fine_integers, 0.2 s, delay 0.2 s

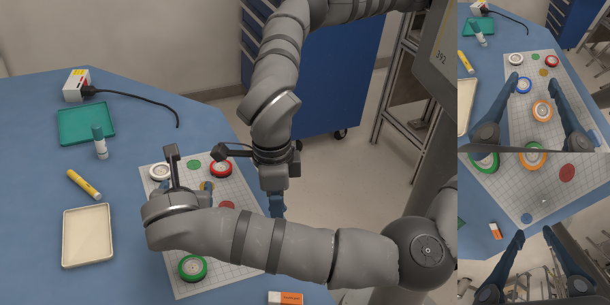R 483 184 82, -13 1 -99, -16 -99 1, 43. L 653 94 83, -6 -82 -56, -99 11 -5, 70. Camera 631 710 692, -8 -76 -64, -99 10 0
48345,18449,8237,-31228,2494,2023,4256,65344,9374,8333,15150,-17407,8580,7043

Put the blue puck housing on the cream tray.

48905,20367,4126,-31131,2681,1926,4256,68069,7423,4772,15798,-15824,9145,7043
